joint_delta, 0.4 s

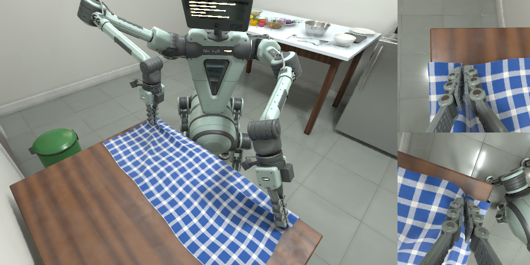R joints -36 127 36 124 -68 77 1, 409 -268 780, -8 -10 -99, -79 62 0, 3. L joints 101 2 -119 33 -87 70 -92, 840 139 789, 43 27 -86, 77 -60 20, 2. Torso joints 208. Camera 1164 -86 1339, -77 1 -63, -1 100 2

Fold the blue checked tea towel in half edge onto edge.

R494502495501493496502502 L498497500493501501497503
